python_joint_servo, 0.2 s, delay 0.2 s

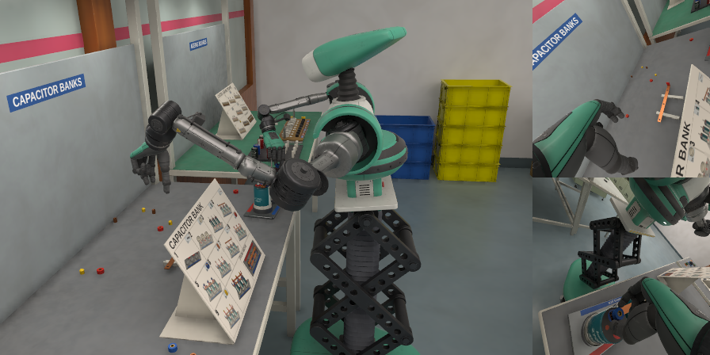R joints 103 90 -109 112 122 -87 -106, 309 -337 140, 1 0 -100, -55 83 0, 15, tips 15 26 124, 15 67 126, 7 44 69, -10 40 62, -22 40 55. L joints 73 69 -36 81 96 -89 -31, 519 418 345, 0 0 -100, -76 65 -1, 73, tips 15 -3 125, 24 -91 126, 6 -91 126, -10 -40 66, -21 -39 59. Torso joints 265. Base. Camera 58 1493 784, 15 -92 -36, -99 -15 -3
right.servo_j([1.796, 1.568, -1.898, 1.956, 2.127, -1.524, -1.843])
right.gripper.move(0.015)
right.move_thumb(0.015, 0.026, 0.124)
right.move_index(0.015, 0.067, 0.126)
right.move_middle(0.007, 0.044, 0.069)
right.move_ring(-0.010, 0.040, 0.062)
right.move_little(-0.022, 0.040, 0.055)
left.servo_j([1.281, 1.207, -0.635, 1.406, 1.684, -1.551, -0.542])
left.gripper.move(0.073)
left.move_thumb(0.015, -0.003, 0.125)
left.move_index(0.024, -0.091, 0.126)
left.move_middle(0.006, -0.091, 0.126)
left.move_ring(-0.010, -0.040, 0.066)
left.move_little(-0.021, -0.039, 0.059)
torso.move(0.265)
base.move(0.000, 0.000, 0.000)

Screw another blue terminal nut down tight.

right.servo_j([1.798, 1.568, -1.894, 1.955, 2.129, -1.528, -1.841])
right.move_middle(0.006, 0.044, 0.073)
right.move_ring(-0.010, 0.040, 0.066)
right.move_little(-0.021, 0.039, 0.059)
left.move_little(-0.022, -0.039, 0.058)
